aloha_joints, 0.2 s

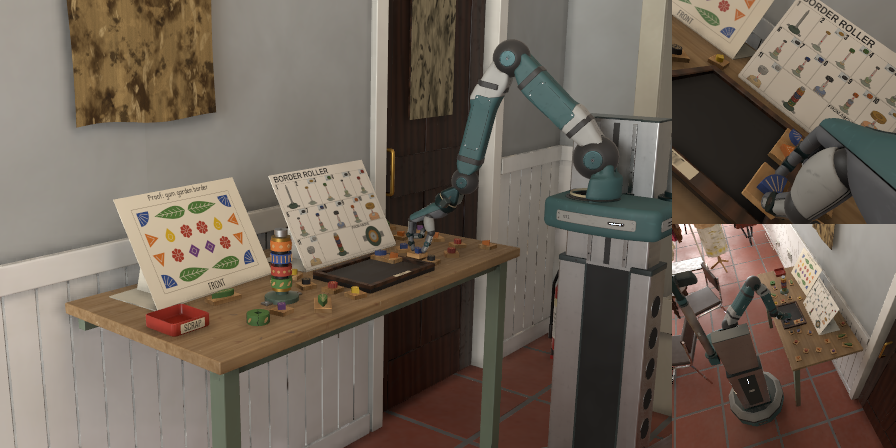R joints 74 37 131 -26 15, 212 -447 70, 16 -1 -99, 7 -100 2, 10, tips 15 28 124, 15 63 126, 6 44 69. Torso joints 736. Base. Camera 2115 893 674, -74 -64 -23, -66 75 0
[1.293, 0.640, 2.281, -0.461, 0.261, 0.11, 0.015, 0.028, 0.124, 0.015, 0.063, 0.126, 0.006, 0.044, 0.069, 0.736, 0.000, 0.000, 0.000]

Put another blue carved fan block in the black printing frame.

[1.288, 0.685, 2.267, -0.504, 0.263, 0.00, 0.015, 0.032, 0.123, 0.016, 0.059, 0.124, 0.006, 0.044, 0.070, 0.736, 0.000, 0.000, 0.000]
